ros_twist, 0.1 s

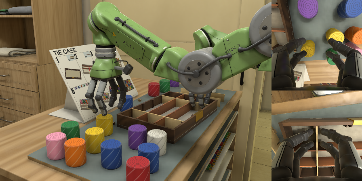R 407 -201 58, 1 1 -100, 10 99 2, 15, tips 18 -15 147, 18 16 147, -18 15 147, -18 -15 147. L 578 171 125, 0 0 -100, 11 99 0, 52, tips 18 34 147, 18 -34 147, -18 -34 147, -18 34 147. Base. Camera 129 771 386, 49 -83 -27, -86 -51 0

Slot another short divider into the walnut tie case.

right_twist: {linear: {x: 0.006, y: 0.005, z: 0.041}, angular: {x: 0.00, y: 0.00, z: 0.00}}
right_gripper: {position: 0.015}
right_thumb: {thumb_x: 0.000, thumb_y: 0.000, thumb_z: 0.000}
right_index: {index_x: 0.000, index_y: 0.000, index_z: 0.000}
right_middle: {middle_x: 0.000, middle_y: 0.000, middle_z: 0.000}
right_ring: {ring_x: 0.000, ring_y: 0.000, ring_z: 0.000}
left_twist: {linear: {x: 0.000, y: 0.000, z: 0.000}, angular: {x: 0.00, y: 0.00, z: 0.00}}
left_gripper: {position: 0.052}
left_thumb: {thumb_x: 0.000, thumb_y: 0.000, thumb_z: 0.000}
left_index: {index_x: 0.000, index_y: 0.000, index_z: 0.000}
left_middle: {middle_x: 0.000, middle_y: 0.000, middle_z: 0.000}
left_ring: {ring_x: 0.000, ring_y: 0.000, ring_z: 0.000}
cmd_vel: {linear: {x: 0.000, y: 0.000}, angular: {z: 0.00}}
